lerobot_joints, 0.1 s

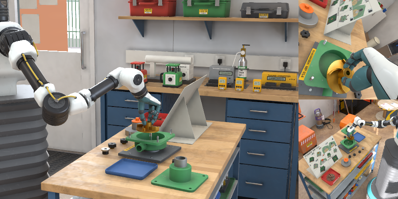R joints 10 48 107 53 -75 -4, 470 -410 152, 0 0 -100, 95 30 0, 20, tips 14 30 124, 24 63 125, 6 66 125, -10 43 56, -22 42 51. Torso joints 461. Base. Camera -395 -1956 615, 48 85 -20, 87 -49 1
{"j1.pos": 10.2, "j2.pos": 47.7, "j3.pos": 107.3, "j4.pos": 53.3, "j5.pos": -75.1, "j6.pos": -3.7, "grip.pos": 21, "thumb_x.pos": 14.0, "thumb_y.pos": 29.9, "thumb_z.pos": 123.7, "index_x.pos": 23.5, "index_y.pos": 63.4, "index_z.pos": 124.9, "middle_x.pos": 5.8, "middle_y.pos": 66.4, "middle_z.pos": 125.2, "ring_x.pos": -9.9, "ring_y.pos": 42.8, "ring_z.pos": 56.2, "little_x.pos": -22.0, "little_y.pos": 41.6, "little_z.pos": 50.7, "t1.pos": 460.6, "forward.pos": 0.0, "left.pos": 0.0, "turn_left.pos": 0.0}

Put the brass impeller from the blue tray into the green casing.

{"j1.pos": 16.6, "j2.pos": 35.1, "j3.pos": 105.9, "j4.pos": 37.4, "j5.pos": -82.8, "j6.pos": 0.9, "grip.pos": 5, "thumb_x.pos": 16.4, "thumb_y.pos": 57.4, "thumb_z.pos": 112.9, "index_x.pos": 21.5, "index_y.pos": 50.6, "index_z.pos": 120.6, "middle_x.pos": 5.9, "middle_y.pos": 52.1, "middle_z.pos": 119.0, "ring_x.pos": -10.0, "ring_y.pos": 43.0, "ring_z.pos": 56.1, "little_x.pos": -21.7, "little_y.pos": 41.6, "little_z.pos": 50.6, "t1.pos": 460.7, "forward.pos": 0.1, "left.pos": 0.1, "turn_left.pos": 0.0}
